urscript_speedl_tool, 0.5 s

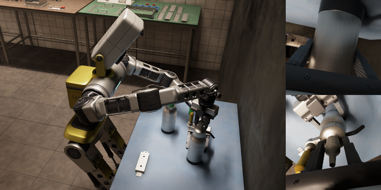R 292 812 936, 0 100 0, 80 0 -60, 37. L 292 969 939, -25 42 -87, 96 0 -28, 76. Base. Camera 1050, 2 57 82, 100 -3 0

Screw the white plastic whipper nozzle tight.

speedl(in_tool([-0.001, 0.000, 0.003, 0.00, 0.00, -1.05]), a=5) # right
rq_move(169) # right
speedl(in_tool([0.000, 0.000, 0.000, 0.00, 0.00, 0.00]), a=5) # left
rq_move(102) # left
set_base([0.000, 0.000, 0.000])
